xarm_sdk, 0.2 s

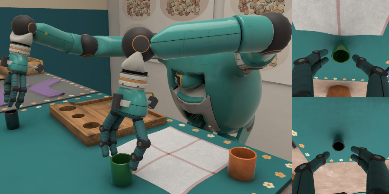R 751 -237 96, 31 2 -95, 2 100 2, 53, tips 0 -36 146, 12 34 147, -12 34 147. L 686 237 63, 24 1 -97, 0 100 1, 61, tips 0 39 146, 12 -39 147, -12 -39 147. Base. Camera 994 633 341, -66 -69 -28, -72 69 0
right.set_servo_cartesian([751.4, -237.1, 96.2, 178.7, 17.7, 178.7])
right.set_gripper_position(354)
right.move_thumb(0.0, -35.5, 145.7)
right.move_index(11.5, 34.1, 146.7)
right.move_middle(-11.5, 34.1, 146.7)
left.set_servo_cartesian([685.5, 236.9, 63.3, 179.6, 13.6, -179.8])
left.set_gripper_position(410)
left.move_thumb(0.0, 39.4, 145.7)
left.move_index(11.5, -38.5, 146.9)
left.move_middle(-11.5, -38.5, 146.9)
base.move(0.0, 0.0, 0.0)

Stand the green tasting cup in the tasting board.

right.set_servo_cartesian([751.2, -237.1, 96.3, 178.7, 17.7, 178.7])
right.set_gripper_position(361)
right.move_thumb(0.0, -35.9, 145.7)
right.move_index(11.5, 34.9, 146.7)
right.move_middle(-11.5, 34.9, 146.7)
left.set_servo_cartesian([686.2, 236.2, 49.3, 179.6, 13.7, -179.8])
left.set_gripper_position(347)
left.move_thumb(0.0, 35.0, 145.7)
left.move_index(11.5, -33.8, 146.9)
left.move_middle(-11.5, -33.9, 146.9)
base.move(0.0, 0.1, 0.0)
